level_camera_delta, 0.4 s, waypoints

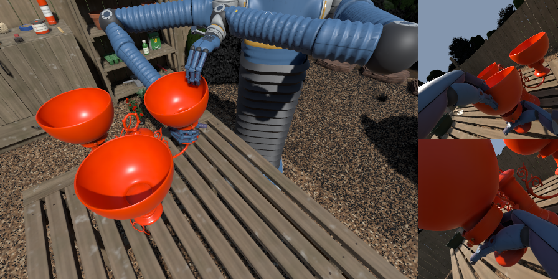R -57 494 543, 83 0 -56, -56 0 -83, 26, tips 15 6 145, 23 50 141, 6 43 138, -10 55 137. L -64 345 630, -29 87 -39, 30 47 83, 0, tips 13 -36 143, 22 -49 143, 5 -50 142, -11 -60 138. Camera 651, -2 70 71, 100 3 0

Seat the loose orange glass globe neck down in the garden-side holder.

R501501501499500500485t498514501i498486495m500500500r500497499 L500500499499499501500t508454487i495526485m500515491r500511495
